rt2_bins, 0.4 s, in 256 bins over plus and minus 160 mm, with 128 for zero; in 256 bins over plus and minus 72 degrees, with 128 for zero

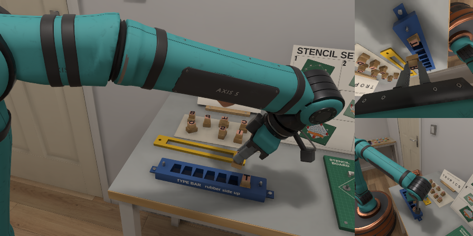R 678 37 97, -34 39 -86, -72 -69 -2, 21. Camera 369 -419 542, 26 80 -54, 96 -29 2

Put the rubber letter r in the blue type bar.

0 125 125 109 128 128 135 253
